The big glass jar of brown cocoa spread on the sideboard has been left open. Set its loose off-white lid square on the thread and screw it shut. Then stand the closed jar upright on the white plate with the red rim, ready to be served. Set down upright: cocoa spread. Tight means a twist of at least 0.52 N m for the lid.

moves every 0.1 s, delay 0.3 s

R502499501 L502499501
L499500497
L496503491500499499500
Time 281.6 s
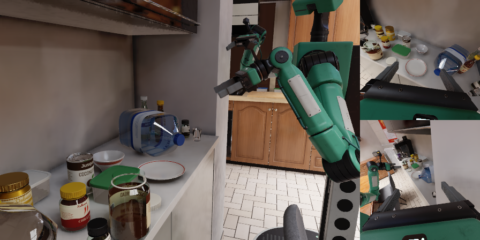C513 R571486602438538431427505568110e610523713 L529526473412547502502499600110e625576446

L490507481501497497500
L483512470501495496500
L478515462501493495500
L477516459502493494500
L477516459502493494500
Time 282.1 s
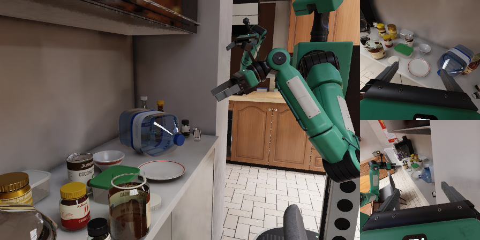C513 R571486602438538431427505568110e610523713 L525528467413549500499498600110e625576446

L476516458501492495500
L476516459500492495500
L477515460500493495500
L477515458501492496500
L476515459501492496500
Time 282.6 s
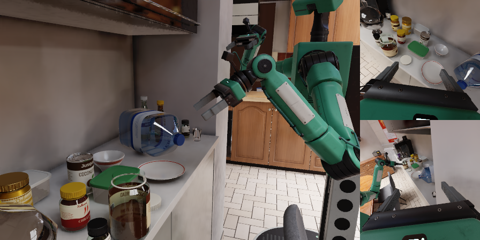C513 R571486602438538431427505568110e610523713 L512538444420559490485496599110e622572443

L476516459500492496500
L476515459500492496500
L476515459500491496500
L477515459500491497500
L478514462500492497500
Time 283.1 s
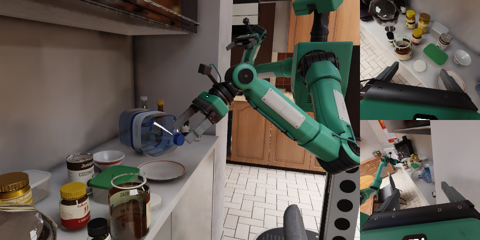C513 R571486602438538431427505568110e610523713 L498548421427566480471497596110e616566439

L481511466499493497500
L486508474499494498500
L491505484
L496501492499498500500
hold
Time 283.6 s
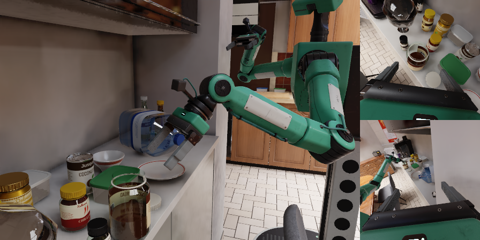C513 R571486602438538431427505568110e611523713 L486556400436571470457500590110e606556435

hold
hold
hold
hold
hold
L502497502
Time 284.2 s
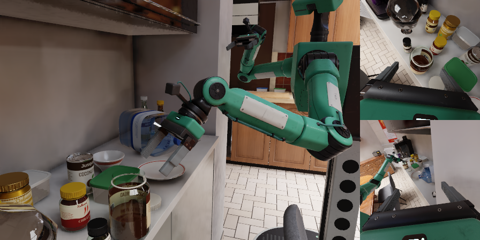C513 R571486602438538431427505568110e611523713 L484558397437571468455501589110e603553434

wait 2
L502498500
hold
L501499500
L497505499
L491513497
L484522494
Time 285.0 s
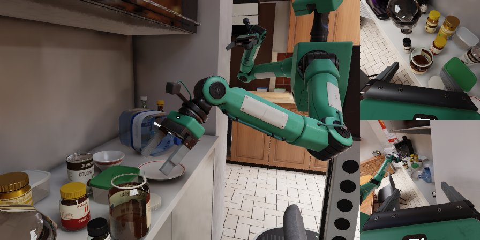C513 R571486602438538431427505568110e611523713 L484557397437571468455501589110e603553434

L479528492
L479528491
L481524492e479501511
L486516494
L492509497
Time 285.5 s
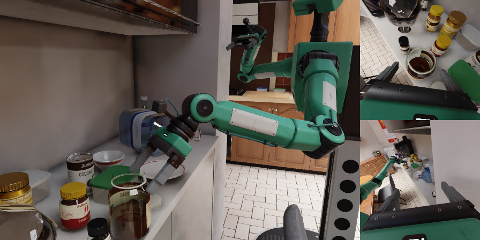C513 R571486602438538431427505568110e611523713 L476568394437571468455501589110e599552436

L498502499
hold
hold
L501498500500500500460
L501499500
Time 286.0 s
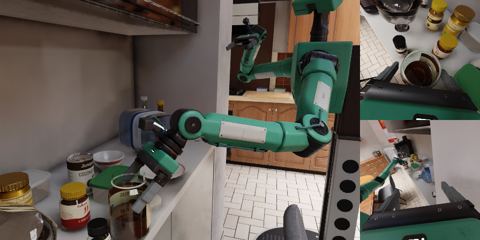C513 R571486602438538431427505568110e611523713 L470575391437571468455501589110e592552439

hold
hold
L502499501
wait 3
L503492501
L505483502501501500500
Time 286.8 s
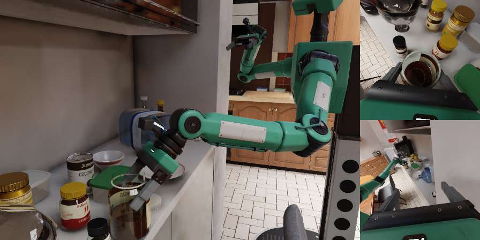C513 R571486602438538431427505568110e611523713 L470575391437571468455501589091e591552439

R502499501 L510469511501504500500
L517462524500507500500
L523472537500510499500e520506494
L526485547500512498500e522514498
L526495550500513498500e522517501
L526497552500515498500e522517502
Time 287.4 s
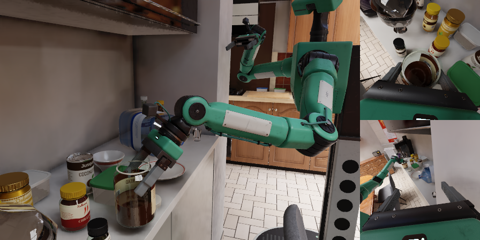C513 R571486602438538431427505568110e611523713 L473567396437572472460500592091e596550436

L526496551501515499500
L527496552501515500500
L527496553501515500500
L526496552500515501500
L526496552500514502500
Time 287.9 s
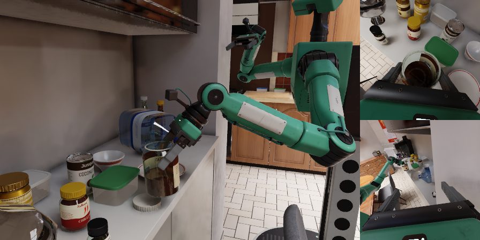C513 R571486602438538431427505568110e611523713 L486564422435575489484501599091e608559436

L526497552501514501500
L526497553501515502500
L526496553501514502500
L526497553501514502500
L525497553500514503500
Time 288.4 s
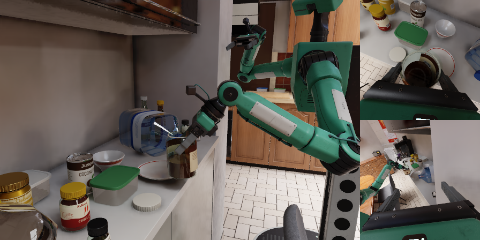C513 R571486602438538431427505568110e611523713 L500564450434575507511500599091e619566439

L524497552500513503500e507511508
L523497553501512502500
L522498554501512502500
L520498554501512502500
L518499555501511501500
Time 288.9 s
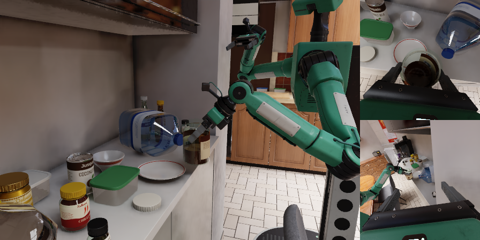C513 R571486602438538431427505568110e610523713 L512564478436573524536500593091e625572442

L514499555501511500500
L509500557500511501500
L504501556500511501500
L498501555501510501500e463504514
L493502554501510501500e460507520
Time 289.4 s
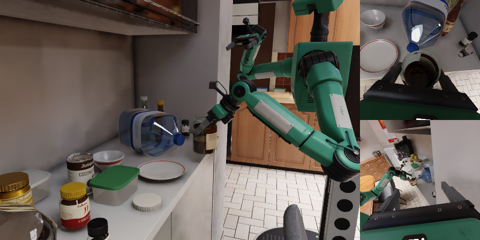C513 R571486602438538431427505568110e610523713 L522565507442572538554500584091e622573444

L492504551501509500500
L492507543501508500500
L495513529501505501500
R503499500 L498518515501503501500
L502515506
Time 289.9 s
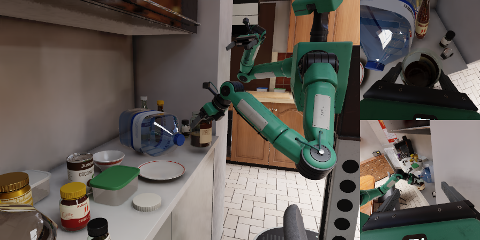C513 R571486602438538431427505568110e610523713 L519568536449571548569500573091e604575451

L502509501
hold
L501504500
hold
hold
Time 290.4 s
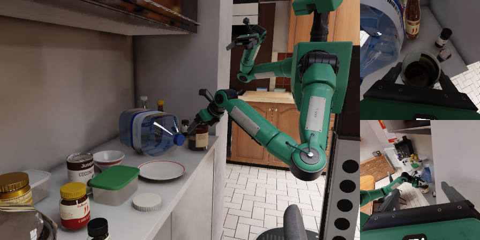C513 R571486602438538431427505568110e610523713 L517576544451570552573501569091e602579456

L501498499500500500500
hold
hold
hold
hold
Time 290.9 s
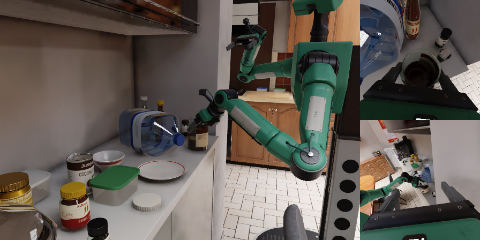C513 R571486602438538431427505568110e610523713 L517576544451571551573501568091e602579456

L502497500
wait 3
R502505499500499500500 L501499500500500500511
R501512497500497499500 L502498500
R500522495500495497500 L505496498
R499531493501493496500 L507492495
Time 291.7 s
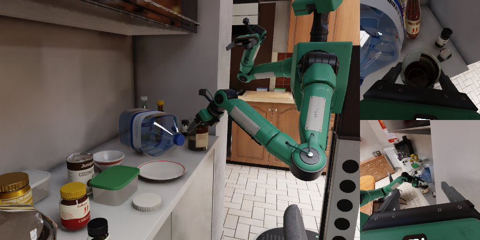C513 R571486602438538431427505568110e610523713 L517576544451571551573501568091e602579456

R500535491501492496500 L512480489
R500537489500492496500 L517467483
R500537489500492497500 L518462478500499499500
R499536489500493497500 L514464472499499498500
R499536489500493497500 L504474464497499496500
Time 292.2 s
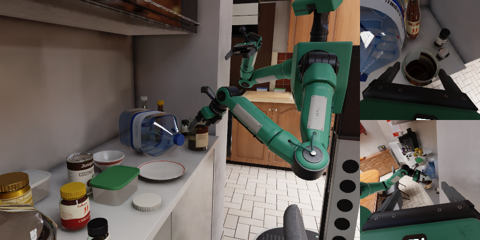C513 R570500599448542426421508560110e613533712 L520571542451571551573501569102e603576453

R499537488500493498500 L493485456495499494500e499479483
R498536486500494499500 L485495453494499492500e498481486
R498534485500495499500 L482500453494499492500
R498535484500496500500 L481501452494498493500
R498533483500498501500 L482502454494498493500
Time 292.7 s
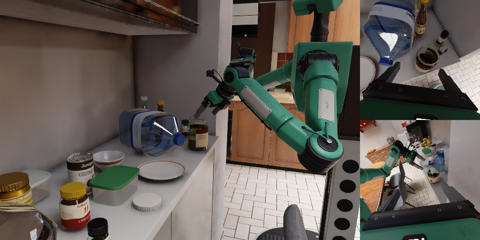C513 R569520592461544419414513548110e617548709 L524556524455575548572499570102e604565442

R498532482 L482502454493498493500
R497531481500500501500 L481503454493498493500
R497531480499501501500 L481505454493498493500e491479492
R496530480498502500500 L481506455493498493500e490480494
R494530479497503500500 L481507454493497493500
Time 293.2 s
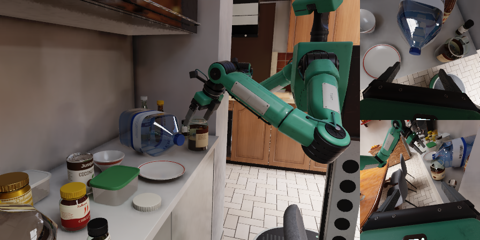C513 R567539583466544417411513543110e620561702 L513557498465586537569497572102e603554435

R491527478497504501500 L480508454493497493500
R488524477496506503500 L481510456494498494500
R484521476495508504500 L480511457494498494500e485481499
R480518476495509505500 L480512457493498494500e481487504
R476516477496509506500 L480513457493498494497e478492508
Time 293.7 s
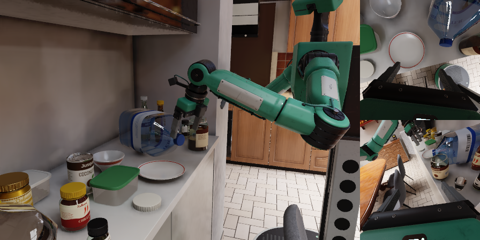C513 R563555571462540417412514546110e623574691 L502561472477594525565496575102e598542431

R472514481497509506500 L480515458493498494497e475499513
R469514485499509505500 L479517458493498494500
R467514489501509505500 L478517459493498494500
R467514492503509504500e493506474 L478517460493498495500
R469513496504507503500e490501479 L481516464493498496500
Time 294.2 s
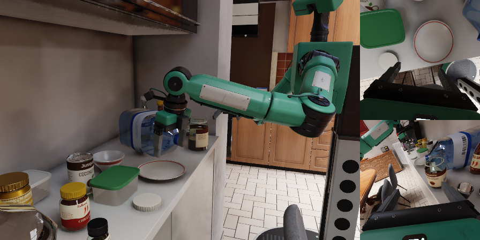C513 R550566558446529421420511559110e626587673 L490569447488598514562497578099e588536434

R474511499505506502500e491500483 L484513470494498496500
R482508501504504501500 L489508480496499497500
R490504502502503501500 L494504490497500499500
R497501502 L498501496
hold
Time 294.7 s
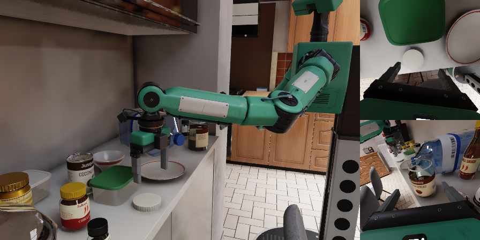C513 R533574553434530431428502570110e623590660 L479578425499600503559499581099e571535445

hold
R501499500
hold
hold
R502498501
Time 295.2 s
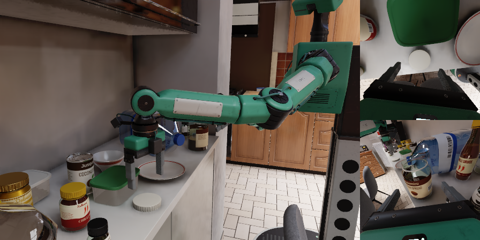C513 R530575553432530434430500572110e623591658 L477580422500600500559500581099e567534448

R503497501
R502498501
hold
hold
hold
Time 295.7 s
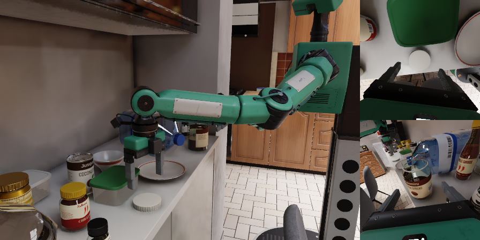C513 R530575553432531434430500572110e623591658 L477580422500600500559500581099e567534448

R498501495 L502505501
R493504489 L502513500
R487507483 L503521500
R482507479 L503526500
R482505479 L502525501
R484503483 L502521501
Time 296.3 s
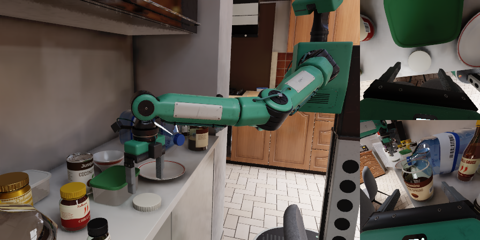C513 R527576550432530433430500572110e622591656 L477584422500600500559500581099e567535448

R489500488 L503514501
R494499493 L503507501
L502502501
hold
hold
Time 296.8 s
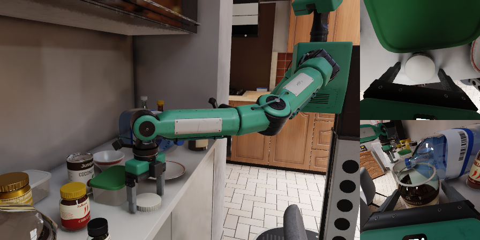C513 R518579540432530433430500572110e615588646 L478596422500600500559500581099e567539450

R501499501500500500460 L502498501500500500461
L502499501
R501499500
hold
hold
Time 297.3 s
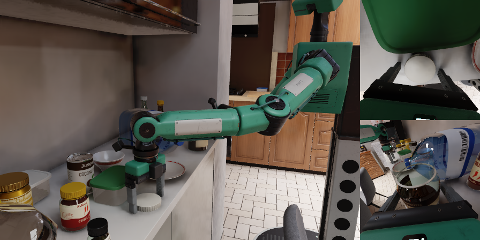C513 R518579540432531433430500572093e615588645 L478596422500600500559500581087e567539450

hold
L502491502
L503481503500499500500
L504467506500498500500
L506456512500496500500e504493493
L510455523500491500500e508497491
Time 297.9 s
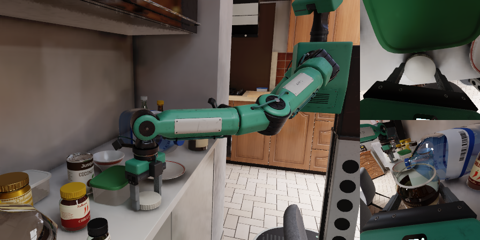C513 R518579540432531433430500572091e615588645 L477594422500600500559500581077e567539450

L514461533500485499500e512500491
L517469541500481499500e511504493
L518475546500478500500e510502492
L518478548500476500500e509493490
L518478549500476499500e507483489
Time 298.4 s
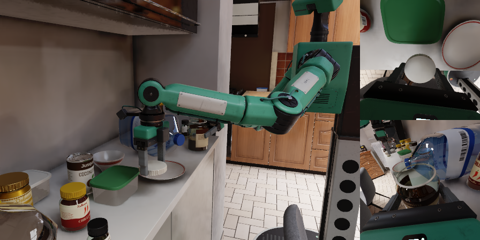C513 R518579540432531433430500572091e615588645 L482574434500600500543500590077e573536444

L518478549501476499500e503480491
L518479549501476500500e500484495
L518481549501476500500e497489499
L518482550500476500500e494491502
L518483550500476500500e491494505
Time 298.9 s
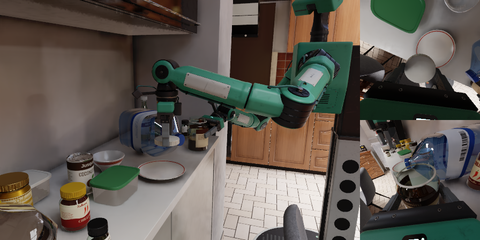C513 R518579540432530433430500572091e615588645 L491562460500600499501501600077e578531438

L518484551501475500500e489496507
L518486551501475500500e486495509
L518487551500475499500e484491510
L519489552500475499500e482493513
L518491551500475500500e481495515
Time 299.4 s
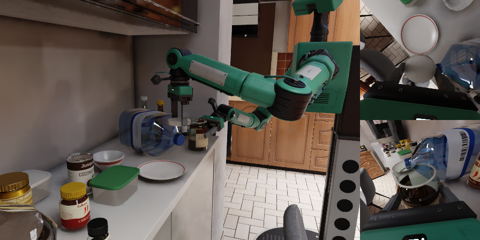C513 R518579540432530433430500572091e615588644 L500554487499600499456500590077e576526438

L519495552500475500500e480496517
L519496553501474500500e478496520
L519497553501474500500e477493522
L519498551500475500500e477491523
L518499550500476500500e477493525
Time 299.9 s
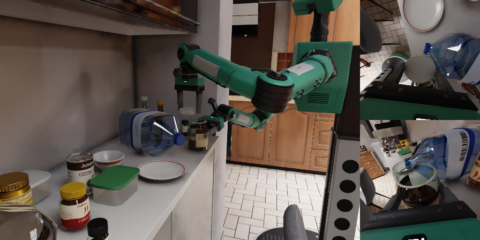C513 R518579540432530433430500572091e615588644 L509550515500600499420500560077e567522445

L517502547500477500500e478494526
L514510536500482500500e485496519
L509518522500488500500e492500511
L505517509e498504503
L502512503501499500500e500505501
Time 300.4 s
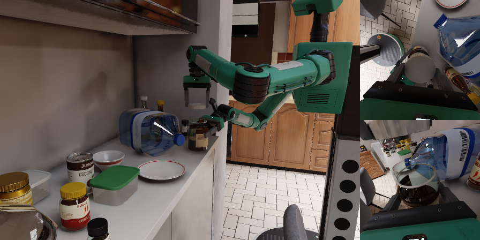C513 R518579540432530433430500572091e615588644 L518550541500600499402500519077e554518458

Le501503499
hold
L502499501
hold
hold
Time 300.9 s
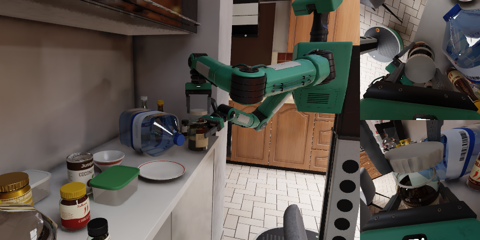C513 R518579540432531433430500572091e615588644 L519557545500600500401500512077e553519460

hold
L501499499
L500500497
L500501496
L500502496
L500502497
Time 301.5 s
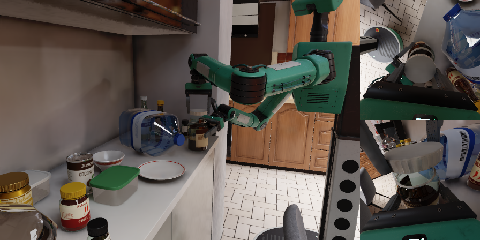C513 R518579540432531433430500572091e615588644 L519558545500600500401500512077e553519460

L501503497
L501503498
L501504500
L501504501
L501504501
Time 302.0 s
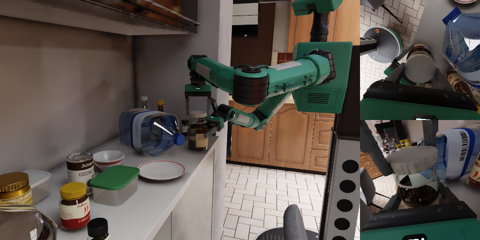C513 R518579540432531433430500572091e615588644 L519559543500600500401500512077e554519459

L501504501
L502505500
L502504500
L502504501
L502505501
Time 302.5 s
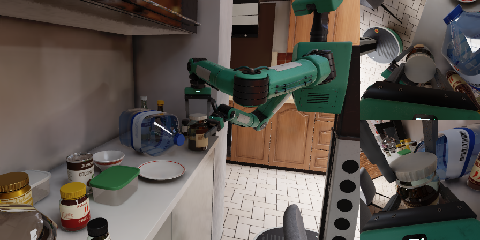C513 R518579540432531433430500572091e615588644 L519562543500600500401500512077e554520458

L501499501500500500500
L501499501500500499500
hold
hold
hold
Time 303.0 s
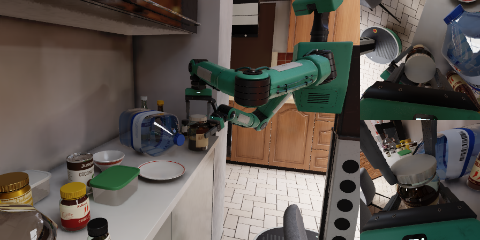C513 R518579540432530433430500572091e615588644 L519563542499600500401499512077e555521458

hold
L501500501
L501501501
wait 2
L501501501500514499500
L501501501500529499500
L501501501500542499500
L501502501499550499500
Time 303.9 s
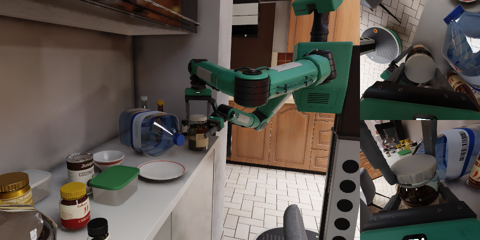C513 R518579540432530433430500572091e615588644 L519563542499600500401499514077e555521458

L501502501499554499500
L501502500499555500500
L501502500499555500500e499495500
L501501500499555500500
L500501501499555500500
